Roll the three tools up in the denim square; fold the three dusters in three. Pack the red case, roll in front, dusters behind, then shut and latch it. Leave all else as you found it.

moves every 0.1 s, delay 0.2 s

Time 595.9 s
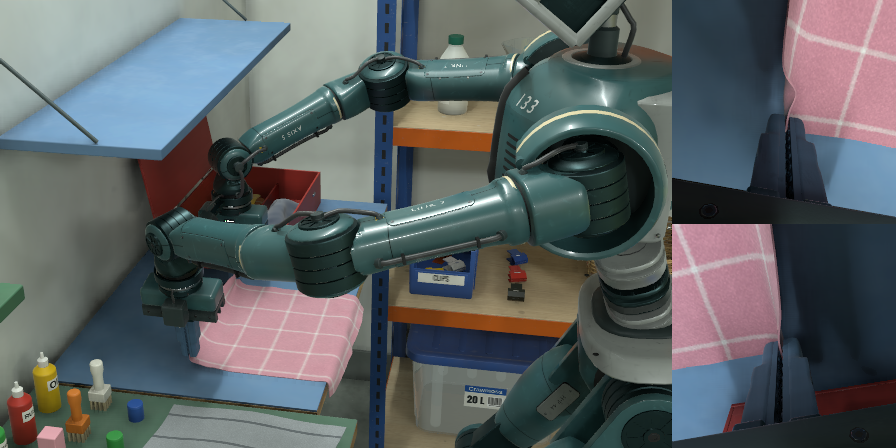C525 R456695615500600500402500518002e522614641 L446694552504598517598500482002e498623493

hold
R496500501500500501500 L497500501500500501500
R493501501 L493500502
R493501501500500501500 L492500501500500501500
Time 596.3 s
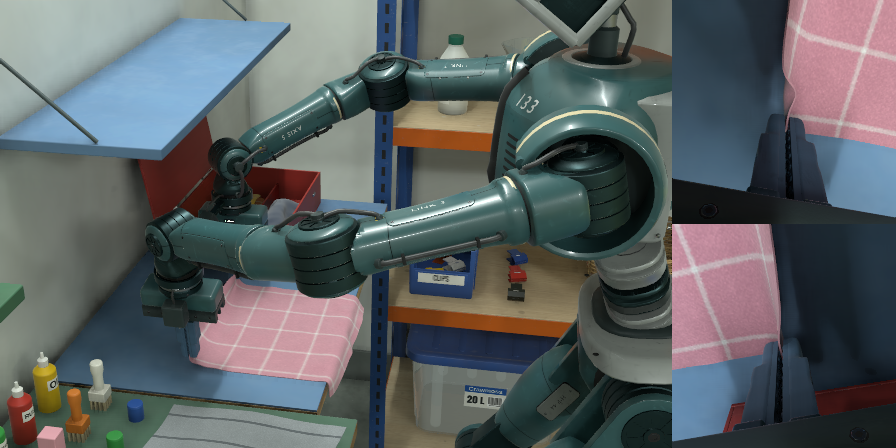C525 R456695615500600500402500518002e522614641 L446695552503598517598500482002e498623493

R495500501501500502500 L495500501501500502500
L498499501
R500497500501500503500 L500497500500500503500
R502492500501500506500e503486514 L502491499500500506500
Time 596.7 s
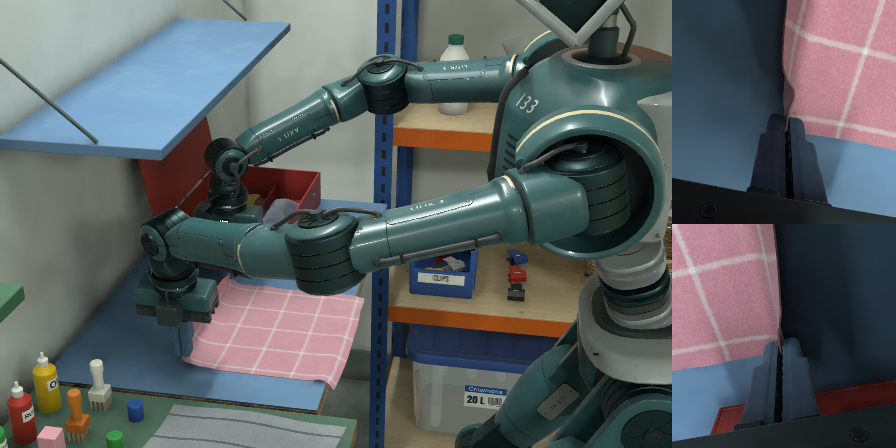C525 R454695615498600500402498518002e521615639 L444695553501598518598502482002e498623495

R506485499501500508500e506478520 L506486498501500508500e500487477
R510482498501500508500 L510484497501500508500
R513484498502500509500 L512484497501500509500
R514491498502500510500 L514491498501499510500
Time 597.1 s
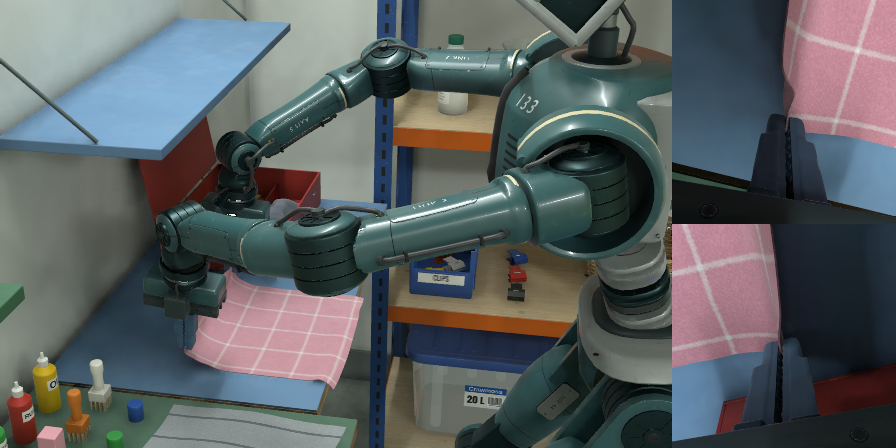C525 R455690615489599502402488518002e523609645 L445690552492598518598511482002e498620489

R515497497502500510500 L515497497501499511500
R516500497502500510500 L515500497501500512500
R517500497502500511500 L516500497501500512500
R517500497502500511500 L517500497501500512500
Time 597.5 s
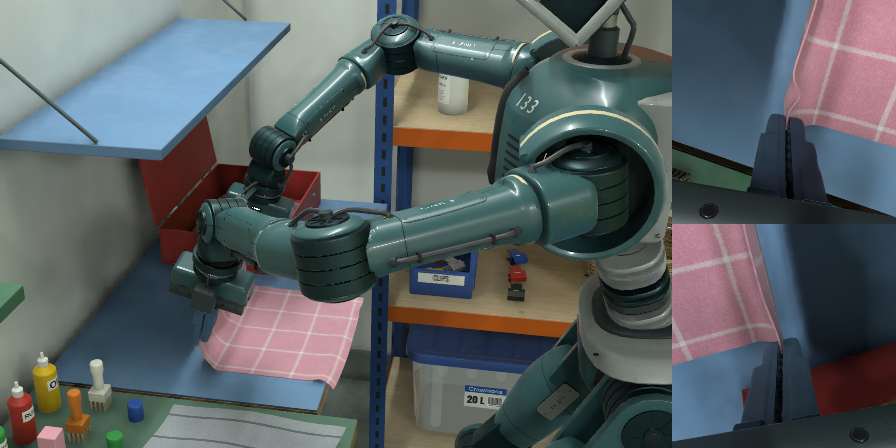C525 R462687614474596505405473517002e527601653 L452687551476595519595527483002e500616478

R517501498502500510500 L516501497501500511500
R515502497502500509500 L515503497500499510500
R514504497502501509500 L514504497500499509500
R514507498501501509500 L513506498501499508500
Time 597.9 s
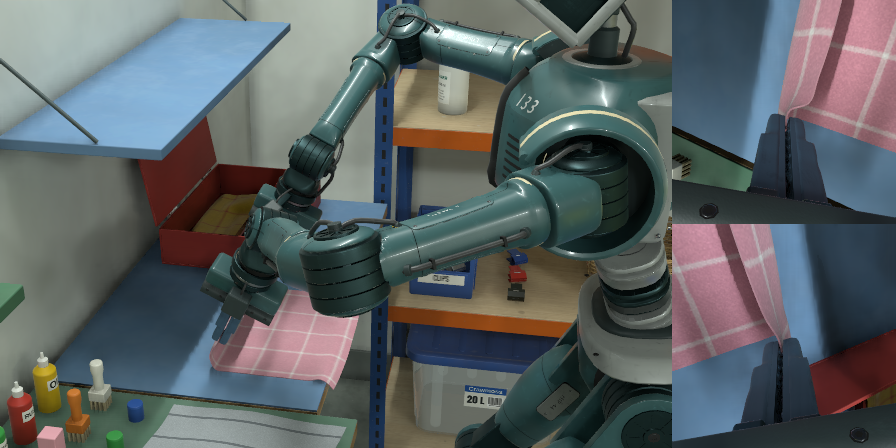C525 R469687612458591508411458516002e531598658 L459687550459589520588544484002e503616471

R514509498501500508500 L513509498501500508500
R513511498502500508500 L513511498500500509500
R512513497502500509500 L513513497500499509500
R512514497502500509500e499516501 L512514497501499509500
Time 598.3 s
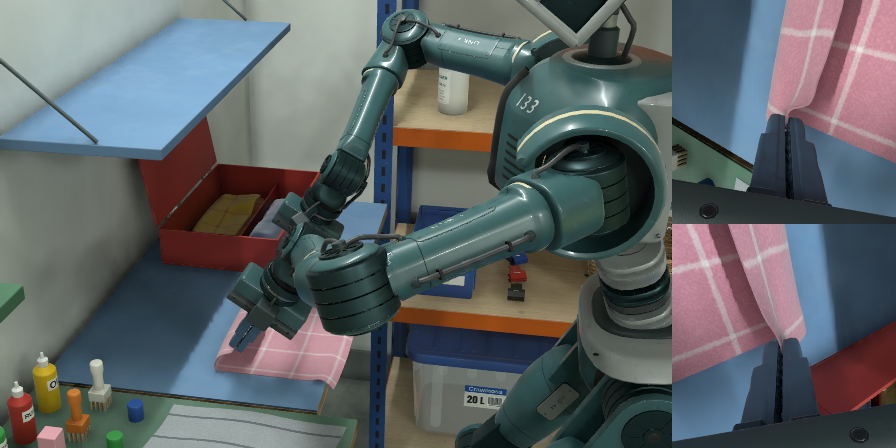C525 R476691611446583510418445515002e532602661 L465691549446582520581557485002e506621467

R511514498501500508500e499515499 L511513498501499508500e504513499
R506509499501500505500e500511500 L507509499500500505500
Re500504500 L502503500
R500500500 L500501500500500500500
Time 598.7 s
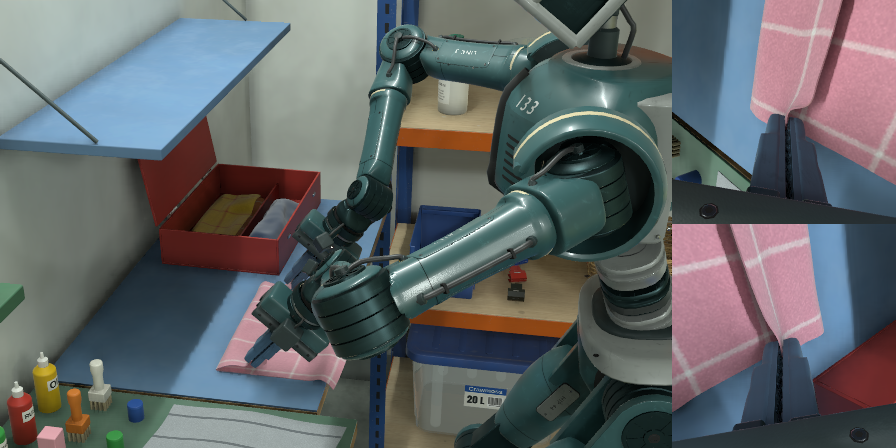C525 R480696610437577511424436514002e532608661 L470695548438576520575565486002e507626467

hold
hold
hold
R503500499 L502500499
R506500499 L505500499
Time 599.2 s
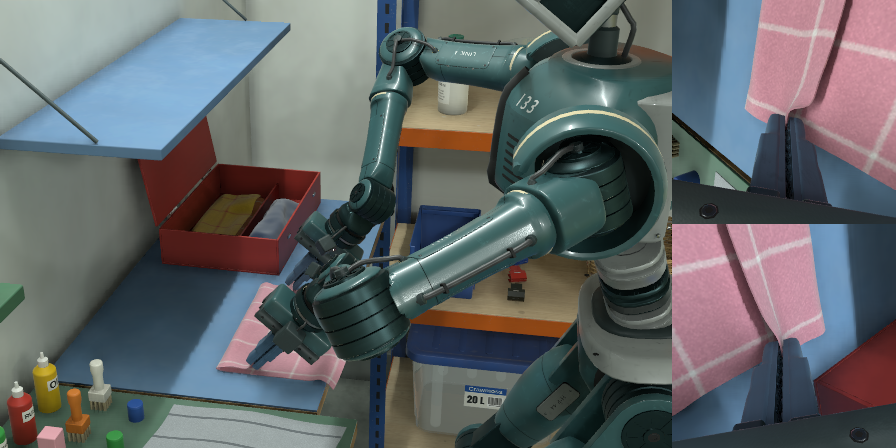C525 R480696610437577512425436514002e532609661 L470696548437575520574566486002e507627467

R507501499 L507500499
R506501499 L506500499
R504500499 L503501500
L501501500
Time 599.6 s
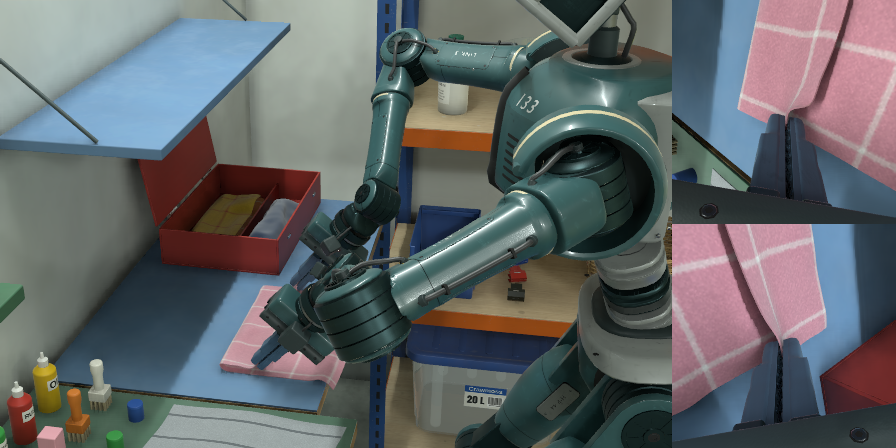C525 R483696610437577512425436514002e533609661 L472696548437575521574566486002e508627466

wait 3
L500499500
R500499500 L501498500
R501498500500500500519 L501498500500500500519
R505496499500500501500 L504496499500499501500
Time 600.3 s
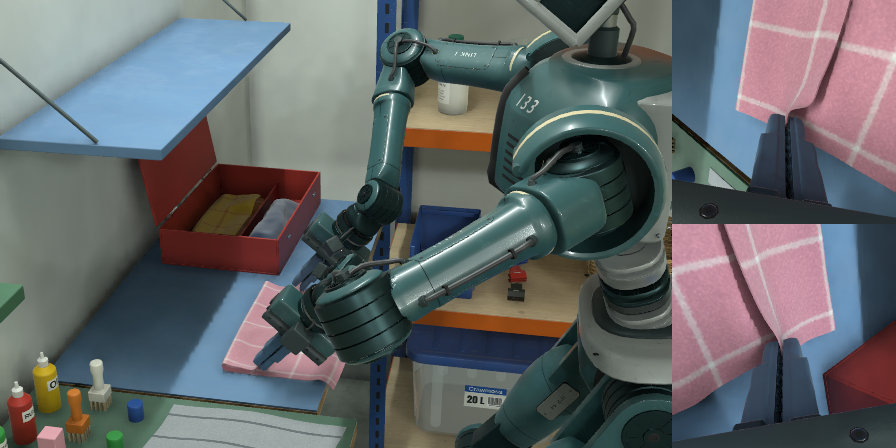C525 R483696610437577512425436514002e533609662 L473696547437575520574566486002e508627466

R509493498500500502520 L508493498499499501515
R514492497500500502500 L513492498498499501500
R516492496500500502508 L516492498498498502507
R517494496 L518494497
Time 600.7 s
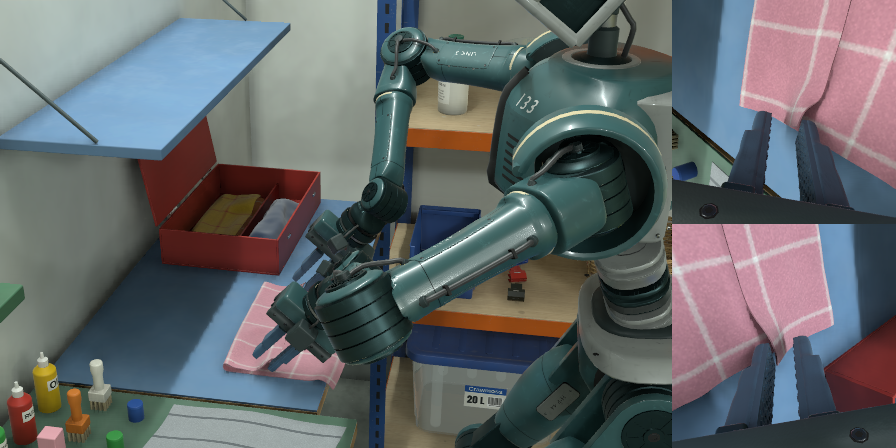C525 R485694609436576512426435514020e533609662 L475694547437575519574566486022e508627466

R517495496500500501506 L518496497499498500505e497496503
R518496496 L518497496498498500500e493490508
R519497497501500500506 L519496497498499501506e492489510
R519498496 L520497496498498500500e491488511
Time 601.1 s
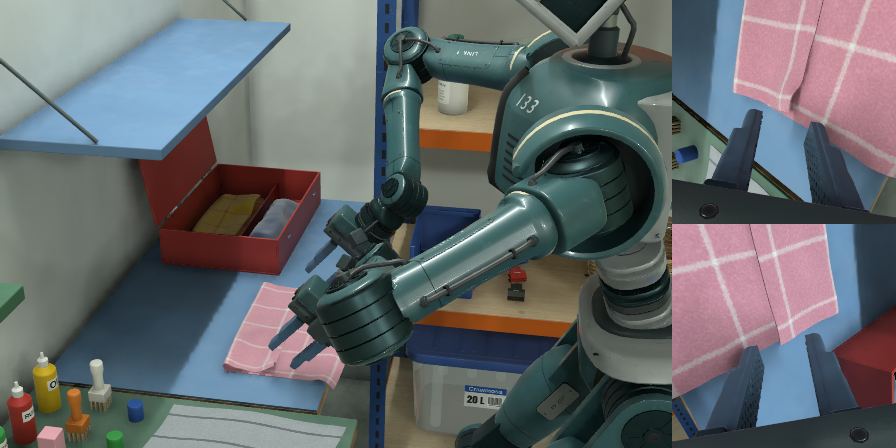C525 R493691608434574512427433514034e534610664 L482691546435574516573567487034e508627466

R520499495500500500509e498503497 L522499496498498500509e489487516
R522503496500502502500e494508492 L523503496499497502500e482474536
R523507496501505504509e484504477 L523507495500495504510e477468552
R520511496501506505500e475498463 L519510494500494505500e483478557
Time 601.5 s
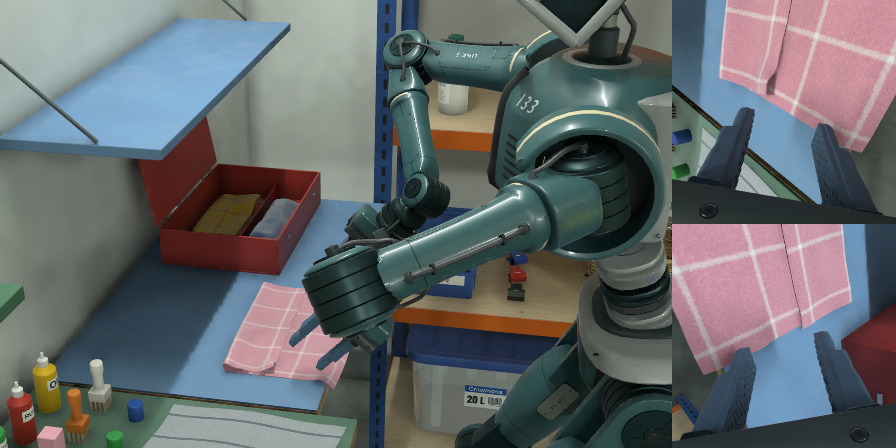C525 R501690606434574512427433513049e534611663 L491690544434574513573567487048e504621471

R515512497502506506500e476501459 L515514494501494505500e491495551
R509514498502505505500e483509467 L509515497501494505500e497507538
R503515499502505504504e490513476 L503515499500495505504e500513527
R500515499501505504500e494515481 L500515500500495504500e501514520
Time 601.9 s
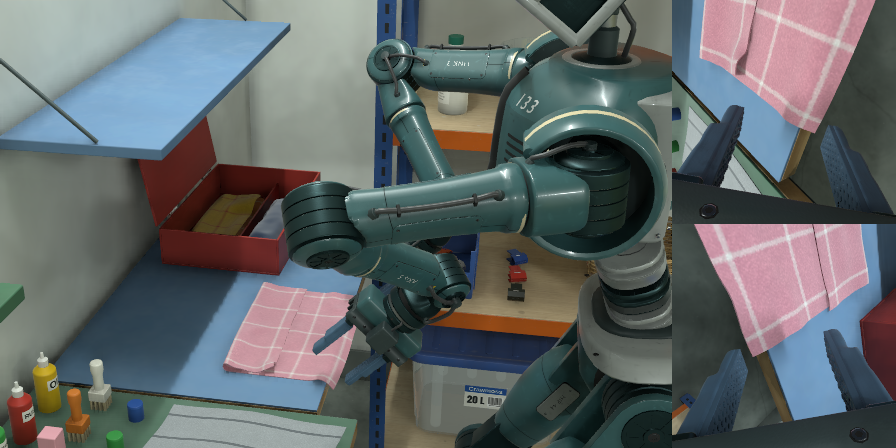C525 R510694604430569518434427518058e525612650 L500694542428569508569572493058e496613494

R500515499501504504500e496516483 L500515500500496504500e502515517
R499510499 L500510500500497503500e502511511
R499503500501501501500 L500503500500499501500
hold
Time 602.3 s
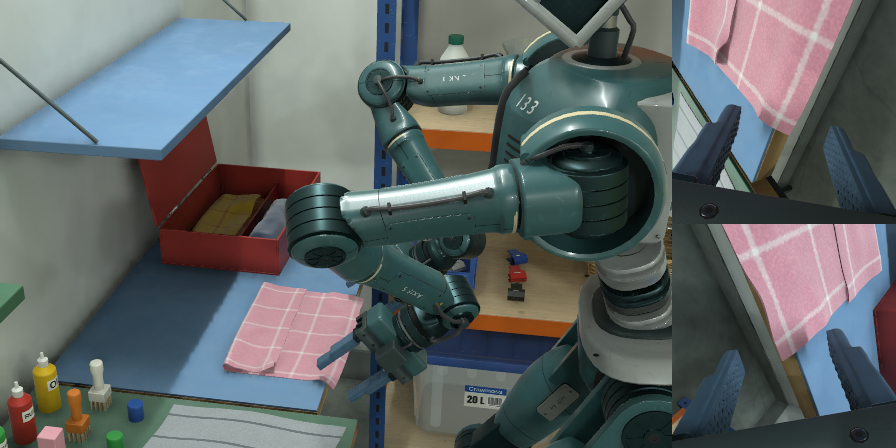C525 R511701604427563525440423521062e522619640 L501701542423564503564577498062e497619504

hold
R492500502 L492500501
R484499503500500499497 L485499502500500500497
R485498503 L486499502
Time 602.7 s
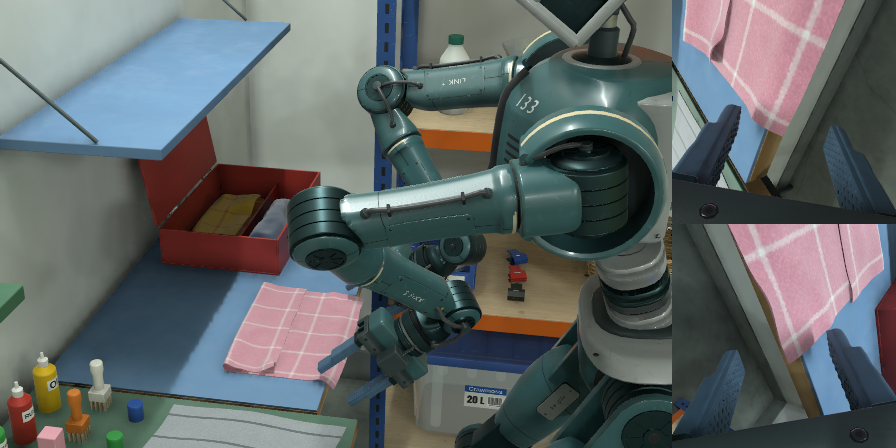C525 R511702604426562526441422521062e522620639 L501702542422563502563578498062e497620505

R490497502500500500493 L491498501500500500493
R495497500 L496497500
R500496499499500500492 L500496500500500500492
R502495499 L502496500
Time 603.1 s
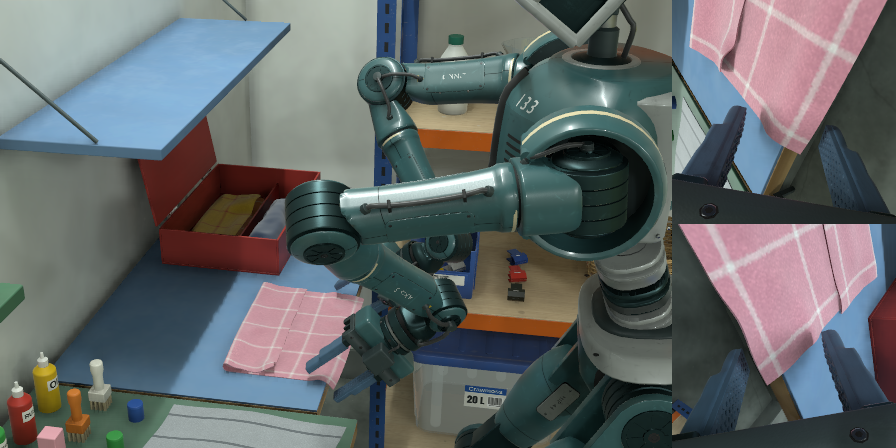C525 R505701605427563526441422521052e522616641 L495701543422563502563578498052e496616503

R502494499500500501493 L503495499500500500493
R503495499 L503496499
R502495499500500501493 L503497500500500500494
R503497499 L504497501
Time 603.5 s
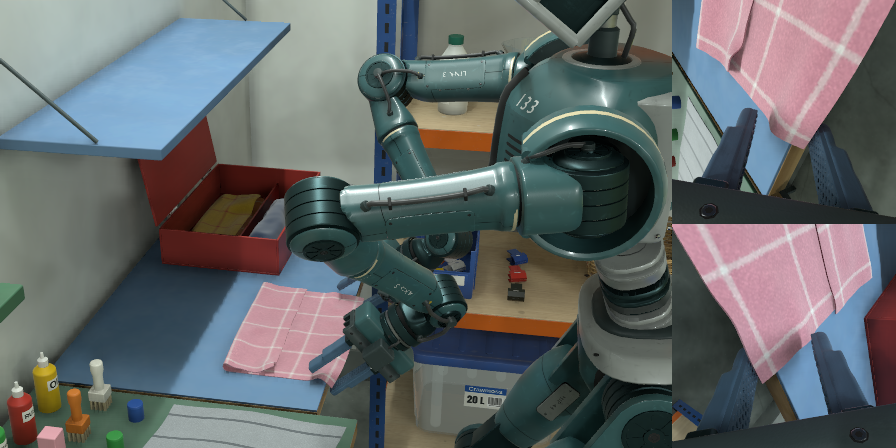C525 R506699604427563526440423521037e522615642 L496699542422563502563578498037e496616503

R503497499500500500494 L504496500500500500493
R504498499 L504497500
R504498499 L503497500
L502499500
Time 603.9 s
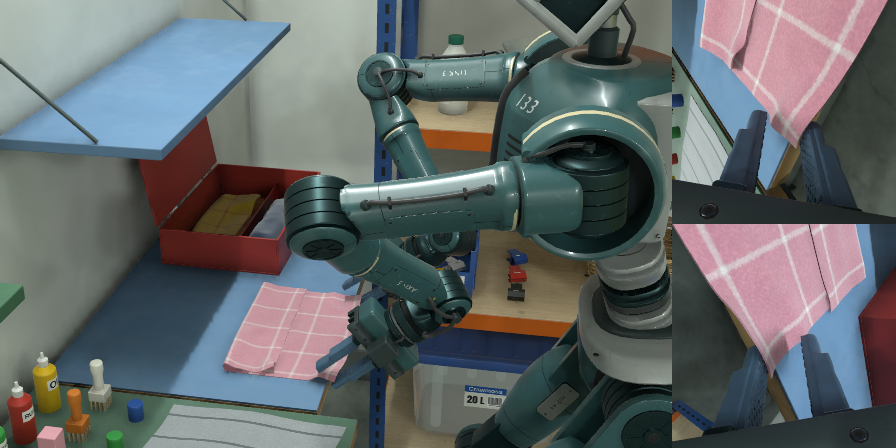C525 R507698604427563525441422521024e522615642 L497698542422563502563578498024e496615503

R501500500
hold
hold
R500500500500500500495 L501500500500500500495
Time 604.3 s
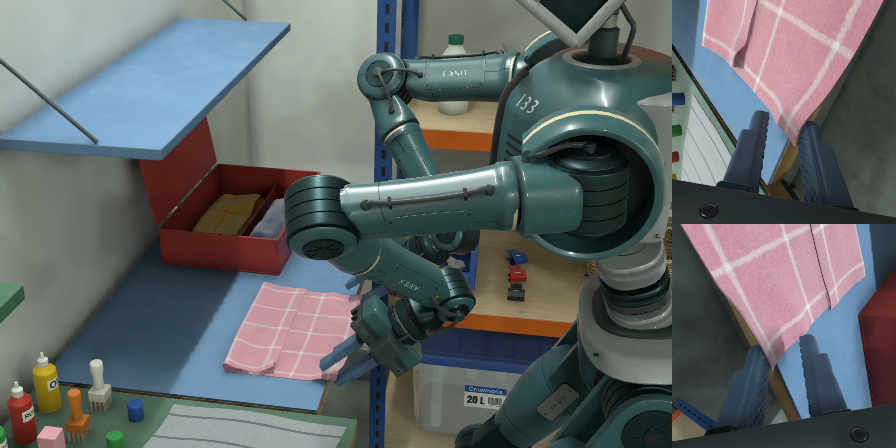C525 R508697604427563525441422521025e522615641 L498697542422563502563578498024e496615503

R501500500
hold
hold
R500500500500500500495 L500500500500500500495
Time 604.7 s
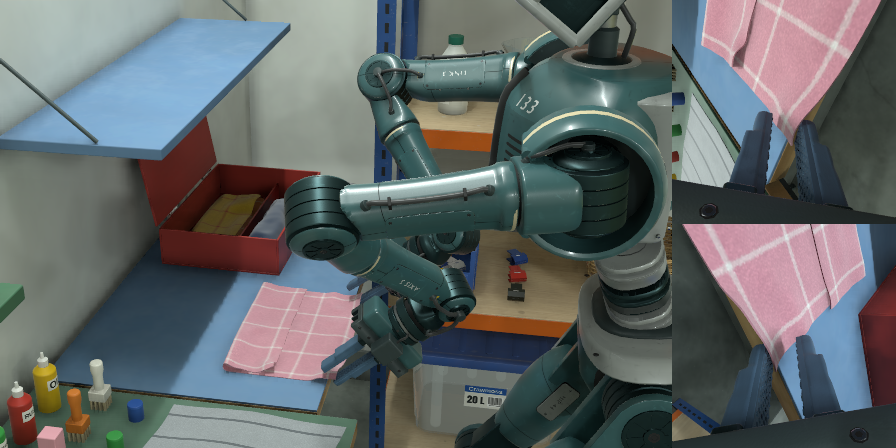C525 R508697604427563525441422521020e522615641 L499697542422563502563578498019e496616503

hold
R501500499 L501500500
hold
R500500500
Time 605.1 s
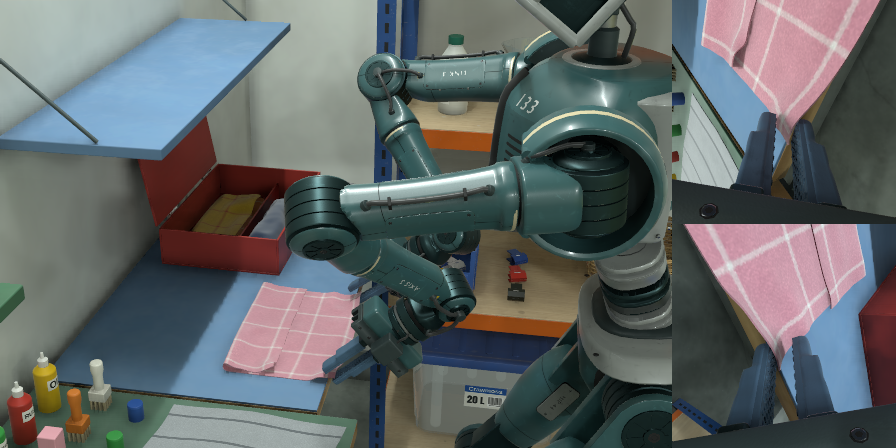C525 R508697604427563525441422521015e522615641 L499697542422563502563578498014e496616503

hold
hold
R500500500500500500486 L500500500500500500486
hold
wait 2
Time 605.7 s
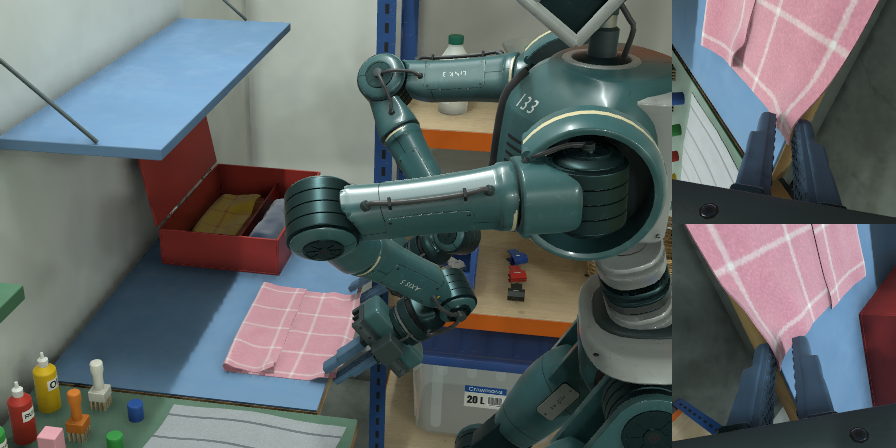C525 R508697604427563525441422521010e522615641 L499697542422563502563578498010e496616503

hold
hold
R498494501499499494500 L497494500499501494500
R495489501498499488500 L494488501498501488500
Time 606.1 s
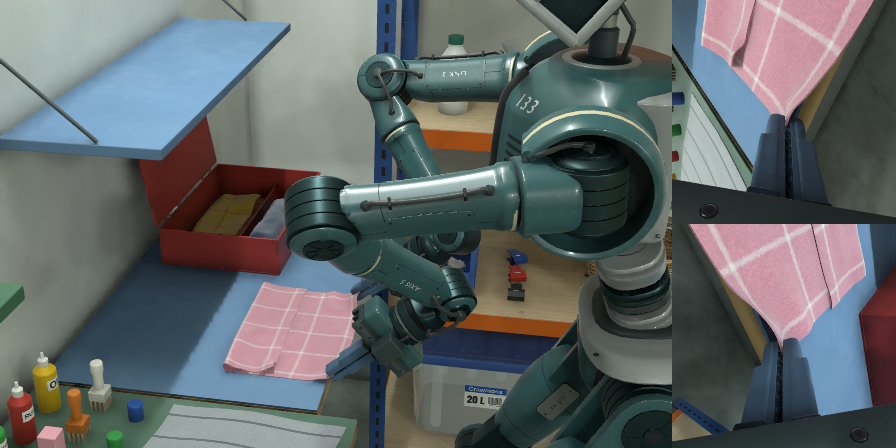C525 R508697604427563525441422521002e522615641 L499697542422563502563578498002e496616503

R494487501497498485500 L493486502497501486500
R493487502497498485500 L493487502497502486500
R493488502497498485500e512474520 L492489502498502486500e503475475
R492490501497498485500e514484522 L491490502498502486500e505485473
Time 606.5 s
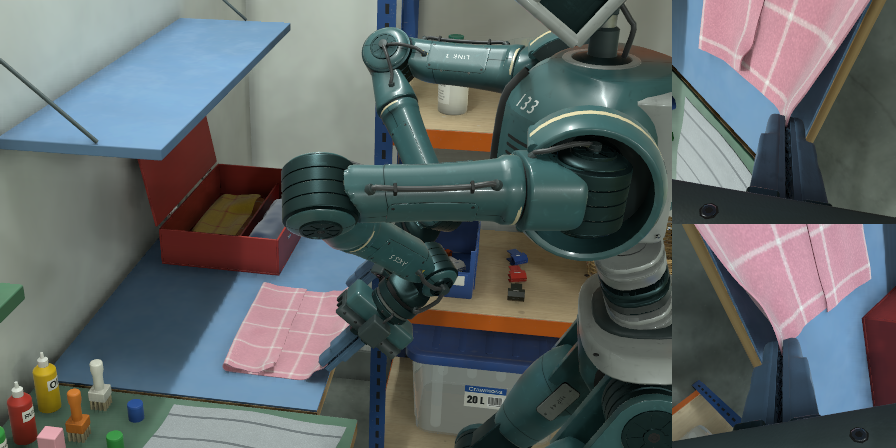C525 R506693604438576522428435522002e524606647 L496693543434575501575566495002e496606497

R490491501497499485500e514491522 L490490502498502485500e506490472
R489492502497499485500e513495519 L489491502498502485500e506493476
R489493503497498486500 L488493502497502485500e504490484
R488493503497498486500 L487493502497502485500e504489492
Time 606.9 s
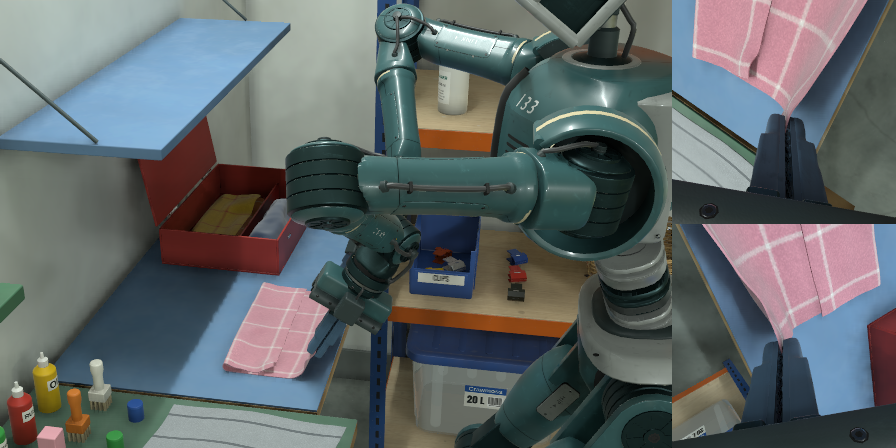C525 R502688605457588517414454523002e529598656 L492688544452588500587548491002e498598486

R486493503496498485500 L486493503498502485500
R485494503496497484500 L485494503498502485500
R483493503496497485500 L483494503497502484500
R484496503497498485500 L483495503497502484500
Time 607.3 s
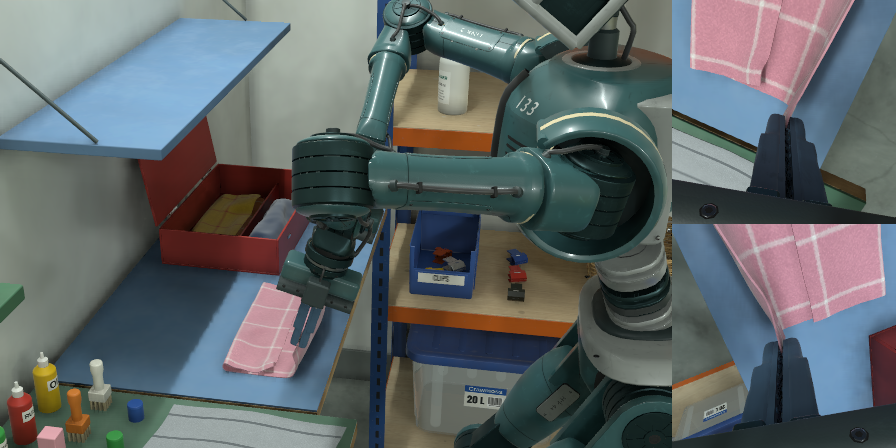C525 R496685606477597511406475522002e532594660 L486685545474596498596526487002e500594481

R484497503497498485500 L483497503497503484500
R484498503497498485500 L484498503498503485500
R484500503497498485500 L484500503498501485500
R484503503497499486500 L484503502497500485500
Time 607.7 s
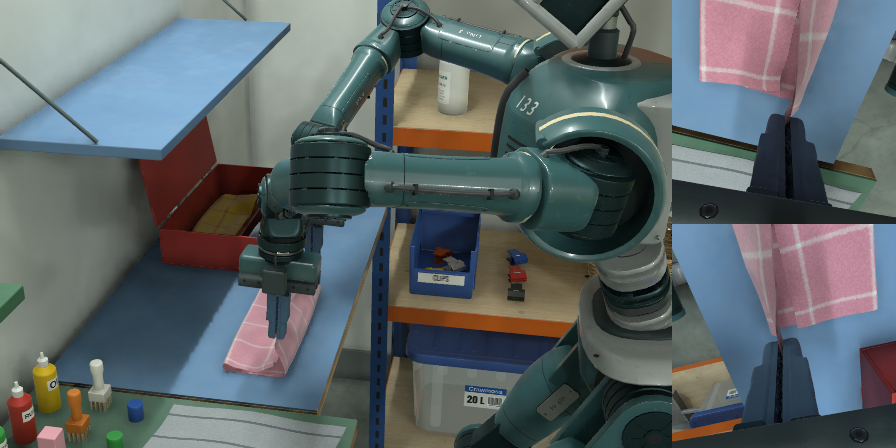C525 R489683607500600506402499519002e531595658 L479683546498600495598501483002e499594483

R484507503497500486500 L484507502497500486500
R484510503497500486500 L485510503498500486500
R484513504497500486500 L484513503498500486500
R484514503497500487500 L484514502497500487500
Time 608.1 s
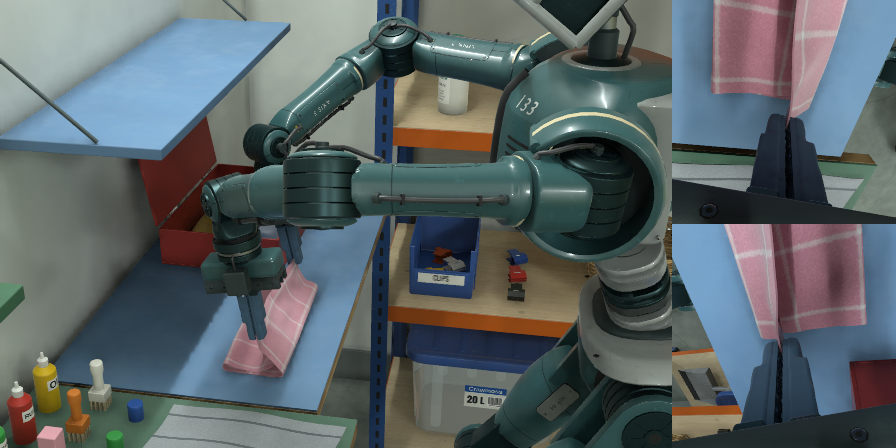C525 R482685609522598501404522518002e526602651 L472685547520598492596479483002e497601491

R487513503497500489500 L488512502498500489500
R490510502498500492500 L491510501499500492500
R491509502499500494500 L492509501499500494500
R491509502499500494500 L492509501498500494500
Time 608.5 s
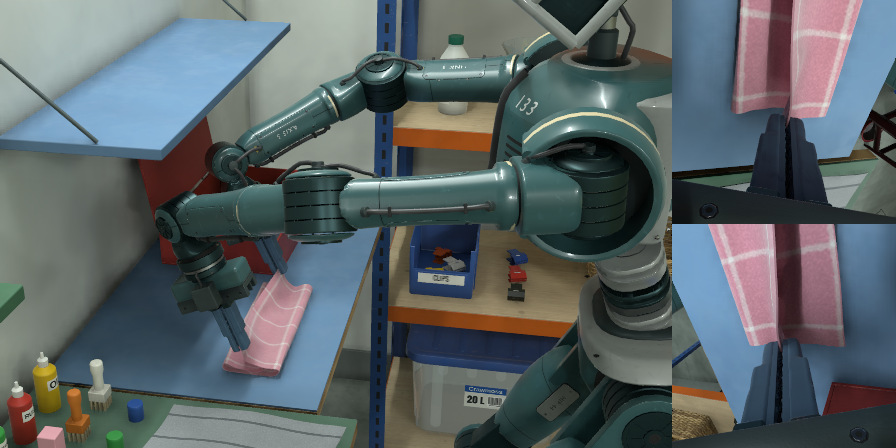C525 R476691610540591496410540516002e521614638 L466690548539592489590460483002e496612505

R495506501 L495506501499500496500
R499502500500501499500
hold
hold
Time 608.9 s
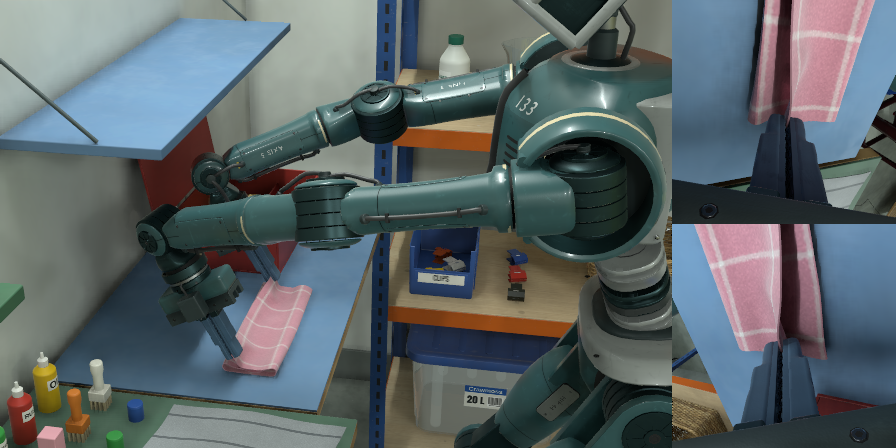C525 R474694610547588495413547516002e519622623 L464693549546588488587453484002e498620516

hold
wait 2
R499499501 L499499500
R499498501 L499498500
R499497500500500500521 L499497501500500500521
